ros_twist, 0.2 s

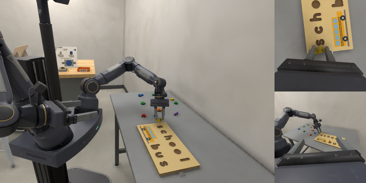R 295 -224 293, 51 84 -17, 86 -52 4, 110. L 539 196 60, 14 -41 -90, -95 -32 0, 33. Base. Camera 581 -654 558, -21 91 -36, 97 24 5

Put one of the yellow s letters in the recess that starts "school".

right_twist: {linear: {x: 0.000, y: 0.000, z: 0.000}, angular: {x: 0.00, y: 0.00, z: 0.00}}
right_gripper: {position: 0.110}
left_twist: {linear: {x: 0.030, y: -0.081, z: -0.030}, angular: {x: 0.00, y: 0.00, z: 0.00}}
left_gripper: {position: 0.000}
cmd_vel: {linear: {x: 0.000, y: 0.000}, angular: {z: 0.00}}
